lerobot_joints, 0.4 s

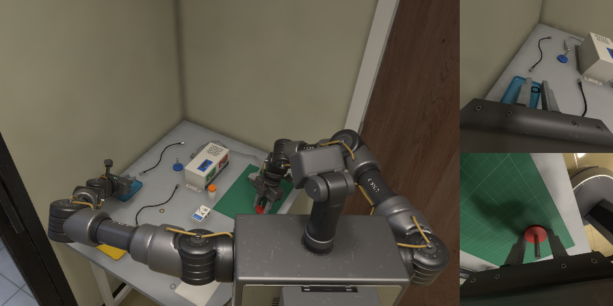R joints 95 -10 -129 66 -42 32 -133, 540 57 17, -18 22 -96, -78 -62 0, 43. L joints 76 72 -112 74 5 18 -95, 637 564 72, 80 -33 -50, -38 -92 0, 20. Torso joints 684. Base. Camera -477 209 1200, 75 -2 -66, -1 -100 2
{"right_j1.pos": 95.3, "right_j2.pos": -9.6, "right_j3.pos": -129.2, "right_j4.pos": 65.6, "right_j5.pos": -41.8, "right_j6.pos": 32.1, "right_j7.pos": -133.0, "right_grip.pos": 39, "left_j1.pos": 76.2, "left_j2.pos": 71.7, "left_j3.pos": -111.8, "left_j4.pos": 74.3, "left_j5.pos": 5.2, "left_j6.pos": 17.7, "left_j7.pos": -94.7, "left_grip.pos": 18, "t1.pos": 684.4, "forward.pos": 0.0, "left.pos": 0.0, "turn_left.pos": 0.0}

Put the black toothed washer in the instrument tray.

{"right_j1.pos": 95.3, "right_j2.pos": -9.5, "right_j3.pos": -129.1, "right_j4.pos": 65.6, "right_j5.pos": -41.8, "right_j6.pos": 32.1, "right_j7.pos": -133.0, "right_grip.pos": 30, "left_j1.pos": 70.0, "left_j2.pos": 67.9, "left_j3.pos": -110.6, "left_j4.pos": 64.4, "left_j5.pos": 10.3, "left_j6.pos": 22.1, "left_j7.pos": -92.5, "left_grip.pos": 17, "t1.pos": 684.4, "forward.pos": 0.0, "left.pos": 0.0, "turn_left.pos": 0.0}
